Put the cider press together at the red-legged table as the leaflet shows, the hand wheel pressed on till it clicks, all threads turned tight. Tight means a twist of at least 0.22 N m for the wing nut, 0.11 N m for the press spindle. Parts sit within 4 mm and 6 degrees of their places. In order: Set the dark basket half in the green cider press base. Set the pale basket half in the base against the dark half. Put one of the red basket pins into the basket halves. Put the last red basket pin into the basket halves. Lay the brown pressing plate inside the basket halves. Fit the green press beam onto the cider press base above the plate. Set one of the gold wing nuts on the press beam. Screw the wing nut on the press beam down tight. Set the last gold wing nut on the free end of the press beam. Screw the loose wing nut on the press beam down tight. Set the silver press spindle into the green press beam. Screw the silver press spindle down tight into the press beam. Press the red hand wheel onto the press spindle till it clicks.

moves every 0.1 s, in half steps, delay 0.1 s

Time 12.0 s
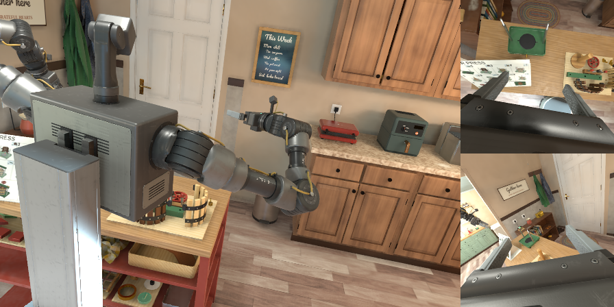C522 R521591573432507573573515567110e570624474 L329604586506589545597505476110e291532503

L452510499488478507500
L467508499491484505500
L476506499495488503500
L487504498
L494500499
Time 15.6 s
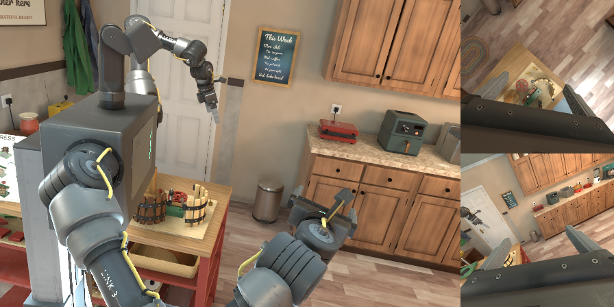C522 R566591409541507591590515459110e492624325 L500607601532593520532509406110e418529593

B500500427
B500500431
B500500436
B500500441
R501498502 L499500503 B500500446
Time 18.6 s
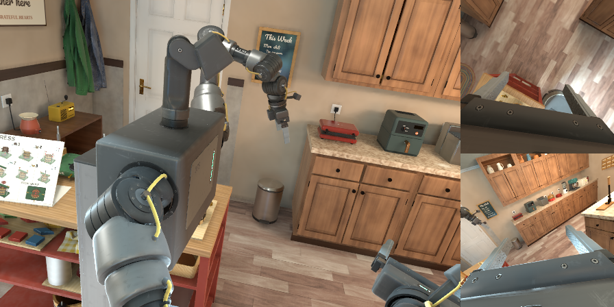C522 R603590368556507583582515444110e517624298 L569607569534593515516510402110e487529574

B565503557
B567504560
B569504562
L500502504 B570504563
B572505564
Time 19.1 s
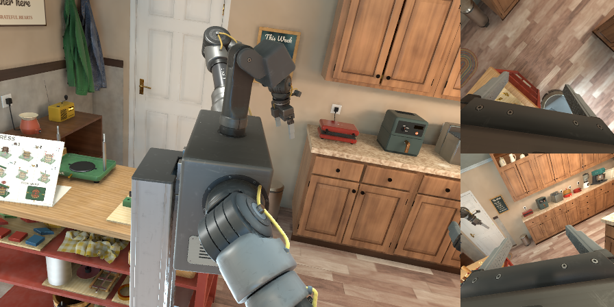C522 R649591395536507593592515463110e581624308 L573607584530593522537510407110e492529571

B575505567
B576505566
L502502503500498500500 B576505566
B577505569
B578505569
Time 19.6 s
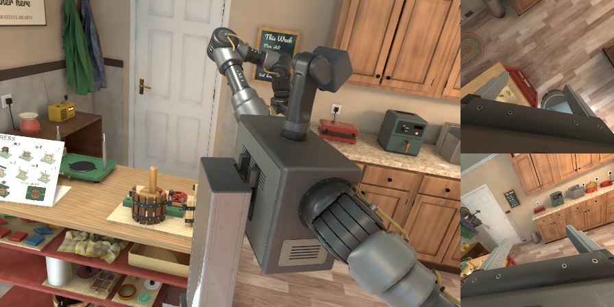C522 R694591438513507599598515487110e648624337 L574607602524593529558510419110e498529570

L497500502 B578506569
B577506569
B577505567
R497498502 B578505567
B577505568
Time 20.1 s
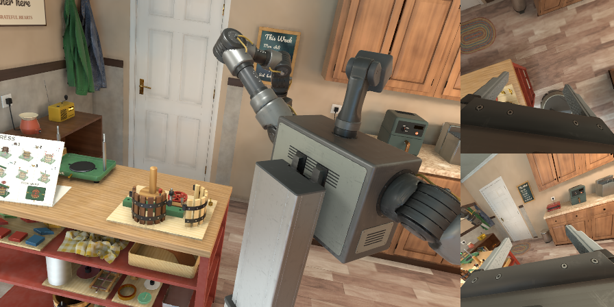C522 R728591493487507599598515512110e710624383 L569607621516593534578510438110e504529570

B577506569
B574505565
B574505564
B572505563
L497500499 B571505563
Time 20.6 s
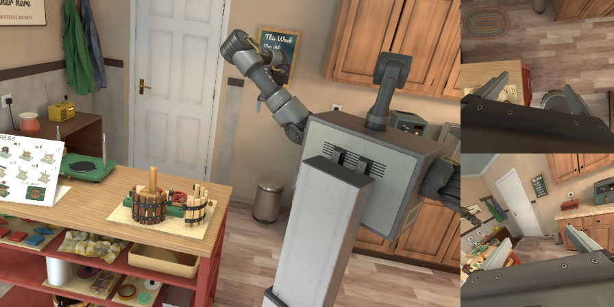C522 R747591553463507592592515536110e756624442 L561607637507593537591510459110e511529572

B568505559
B566504556
B565504555
B562504552
B558503550
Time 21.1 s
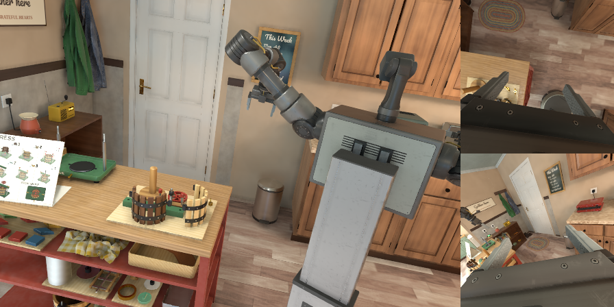C522 R749591610442507581581515556110e784624505 L550607650498593537598510481110e516529575

B555503546
B553503544
B549502540
L499500498 B546502536
R501500497 B542502534
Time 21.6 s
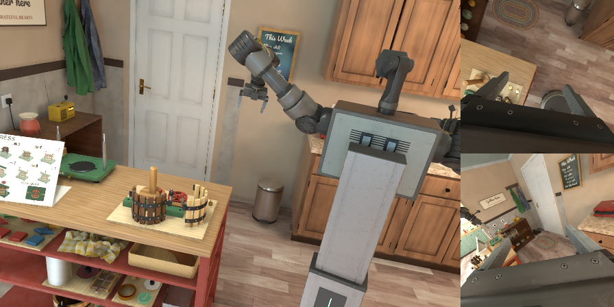C522 R742591655428507569570515570110e796624558 L538607658491593536600510499110e519529578

B539501531
R500498496 B535501527
L501498497 B531501524
L501498497 B527501522
L499500498500502500500 B523500516
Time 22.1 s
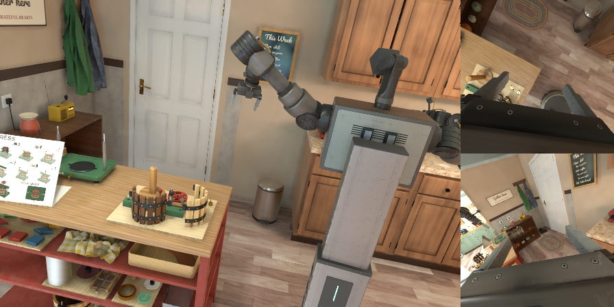C522 R732591685420507560560515579110e798624595 L530607662487593535599510512110e521529580

R502498496 L500500500 B519500513
B515500511
B511500510
B506500506
B503500504
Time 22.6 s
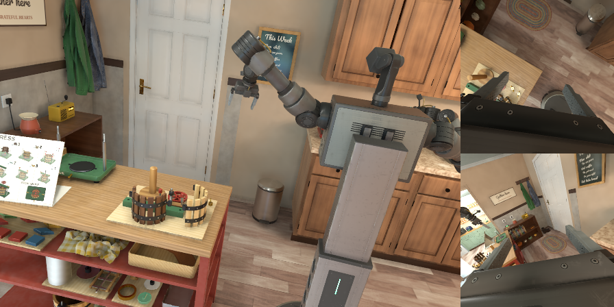C522 R728591698417507556556515581110e798624612 L527607666485593534598510516110e522529583

B502500504
B505500506
B508500508
B512500509
B516500510
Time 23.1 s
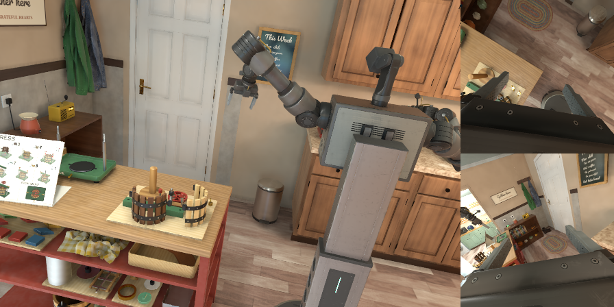C522 R726590701416507554555515582110e798624617 L526607665485593534598510517110e522529583

B520500511
L501500502 B523500513
B526500516
B529500519
B532500521
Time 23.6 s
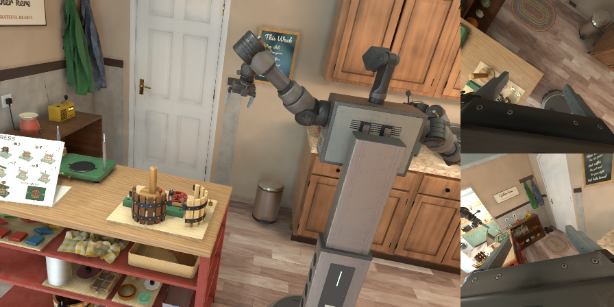C522 R721590716414507550550515585110e797624635 L523607669483593533597510522110e523529587

R497502502 L498500501 B536501524
R498502504 B539501527
B542501528
B546501529
B549501533
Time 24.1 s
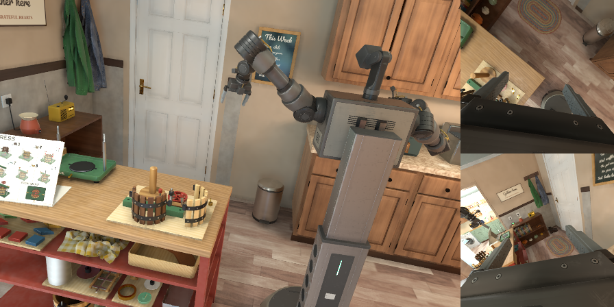C522 R710591740409507542542515589110e792624666 L517607675480593532595510531110e524529594

B551501535
B554502538
L498502501 B556502540
B558502540
B561502541
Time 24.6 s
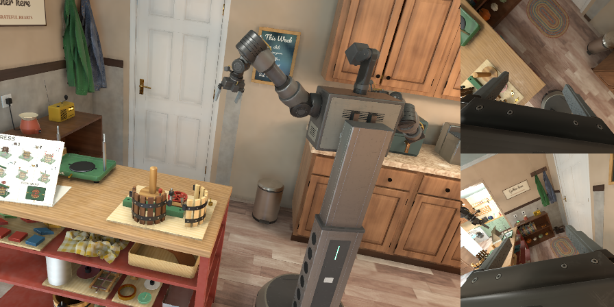C522 R690591773405507530530515594110e781624711 L507607683476593529590510543110e525529603

R498500501 B563503543
B565503545
B567503545
B569503546
B570503548
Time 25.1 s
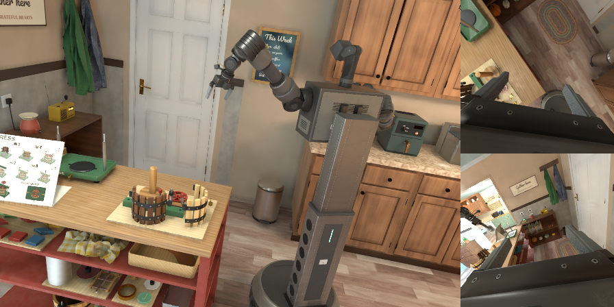C522 R660591809401507514515515598110e760624762 L494607691472593525581510557110e525529615

L497502499 B571503548
B574504550
R497500499 B575504551
B576504551
B577504551
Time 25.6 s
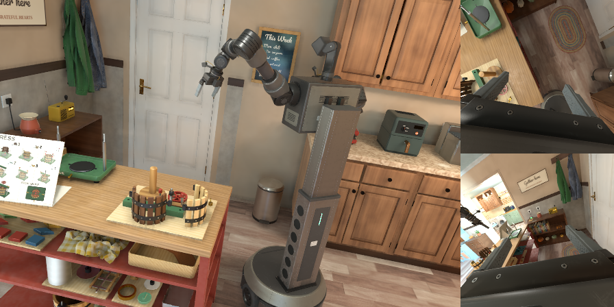C522 R619591843400507495496515599110e726624816 L478607697468593519570510571110e522529628

B577504552
B578504552
B578504552
L499500498 B578504553
B578504553
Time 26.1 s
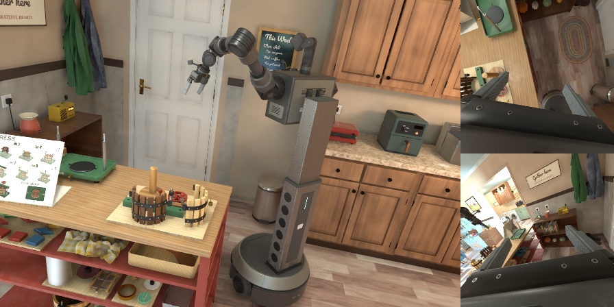C522 R569591872403507476477515596110e680624866 L459607701465593512554510583110e516529642

B579504553
B578504552
B579504552
B577504552
B576504551
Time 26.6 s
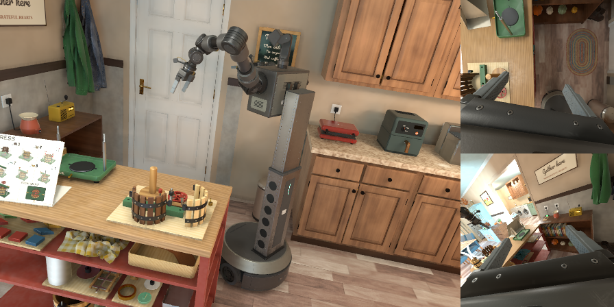C522 R514591890410507457459515590110e623624906 L440607700463593505537510593110e508529654

B576504551
B575504548
B573504548
B573504547
B570503545
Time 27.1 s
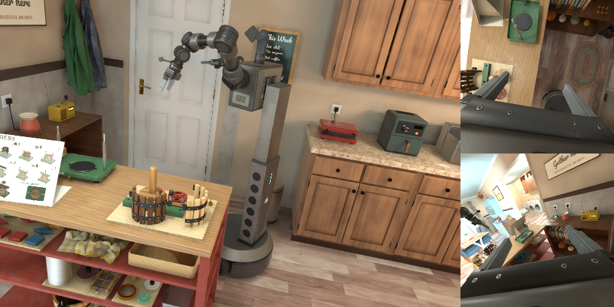C522 R458591896420507441442515580110e562624933 L422607696463593498518510598110e498529663

B570503544
B567503544
B567503543
B564502541
B562502539
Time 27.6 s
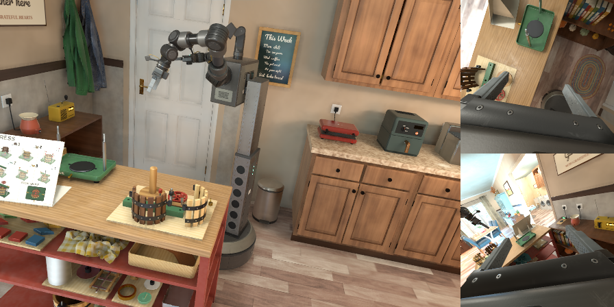C522 R407591893431507428429515569110e504624948 L407607689464593491501510600110e487529670

B559502539
B557502538
B554502535
B552502533
B549501532
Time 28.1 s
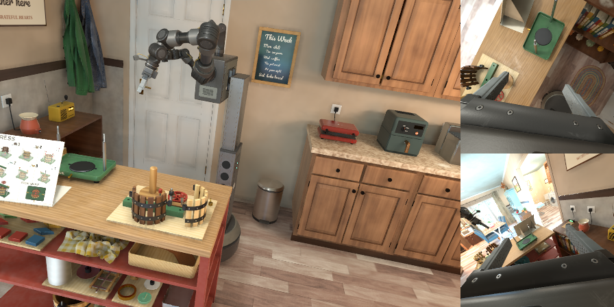C522 R365591883443507418420515558110e453624952 L394607682465593486486510599110e477529675

L500500500 B546501530
B544501528
B541501526
B537501523
R500512542 B534500521
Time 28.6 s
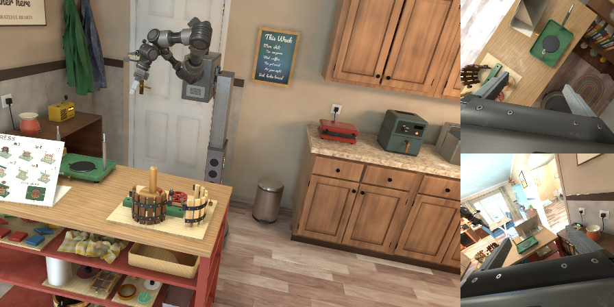C522 R334589866452508412413514548110e415624951 L386609670467593483475508596110e468526679

B531500521
B528500521
L500500500 B524500519
B520500514
R492504486 L488508491 B516500511
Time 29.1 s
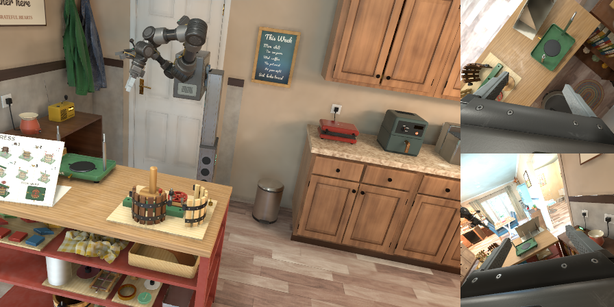C522 R315590864459506409410515542110e391624949 L382606671469593479468511594110e462525681

B513500509
B510500507
B506500505
hold
hold
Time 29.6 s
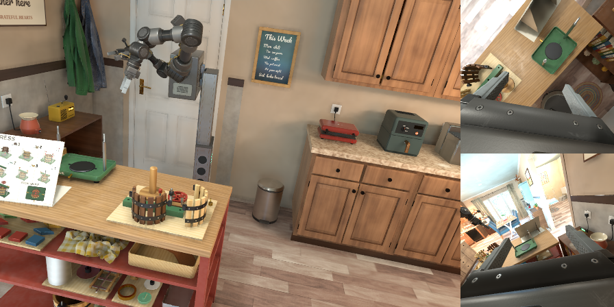C522 R306591859462507408409515539110e380624947 L377607668470593479465510593110e459526681

hold
hold
hold
hold
hold
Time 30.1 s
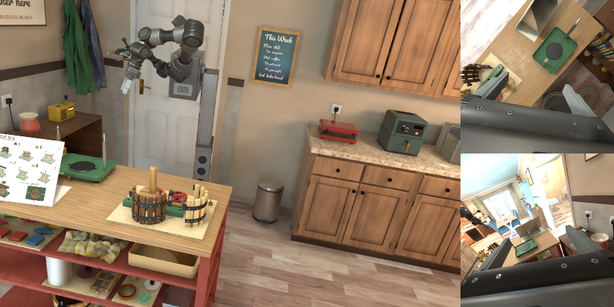C522 R306590857462507408409515539110e379624946 L378608666469593479465509593110e459526681

hold
hold
hold
hold
R498504504 L499502506
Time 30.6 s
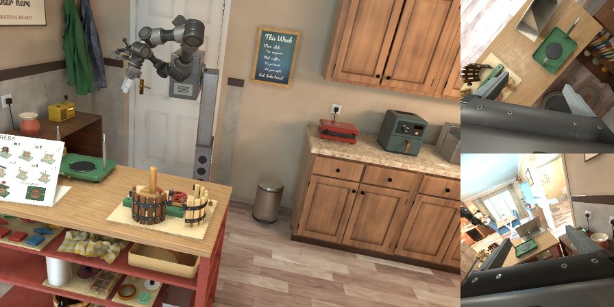C522 R307590858462507408409515539110e379624946 L379607667469593479465510593110e460526681

R500502507 B503500506
B509500518
B517500533
R493506493 L493502497 B524501546
L491508485 B531502558
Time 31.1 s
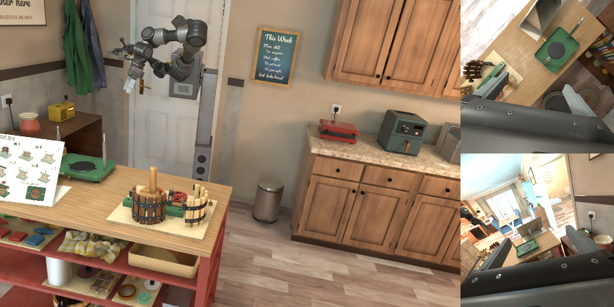C522 R302590853466507406407515535110e369624942 L384606666470593477461510591110e463527681

L495514473 B535502566
R498496471 B538502572
B539503575
R504498507 B539503575
B537502570
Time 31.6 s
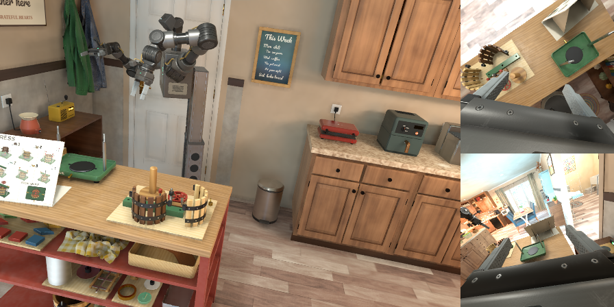C522 R278590808490508401402515511110e321624913 L403609648477593472440509579110e478529684

B532502560
B528502554
B522501542
R527490516 L526496512 B513501525
R531486523 B506501511
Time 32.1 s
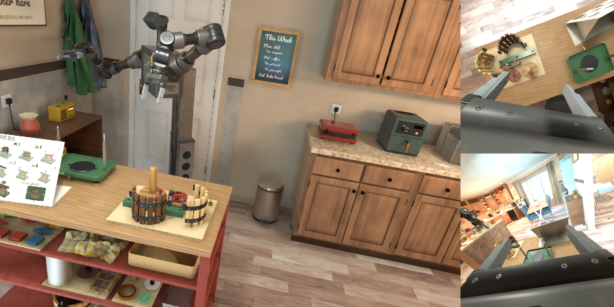C522 R263592769512508401402516490110e287624883 L419608639484593467424510565110e492530693

R523492521 L521494515 B509501510
B521501520
R485510495 L485504495 B537502534
B550502542
R463520493 L465504496 B557503546
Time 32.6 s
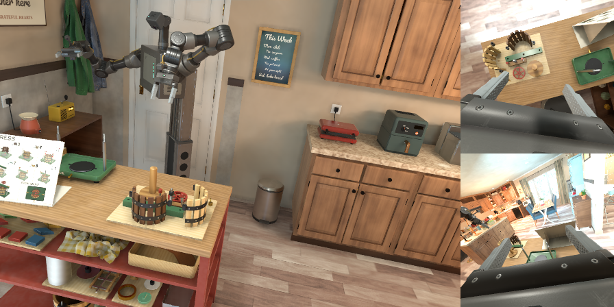C522 R267588756519507402403513482110e274624869 L432607638485592465419509558110e491528695

R462516511 B557502548
B552502544
B542501536
B528501526
B512500512
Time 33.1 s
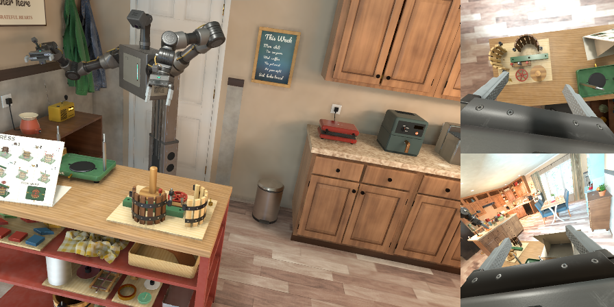C522 R245592718535506406407516466110e242624829 L428606628493593463411511545110e483527690

R544488468 L538524467
hold
L514504496
hold
hold
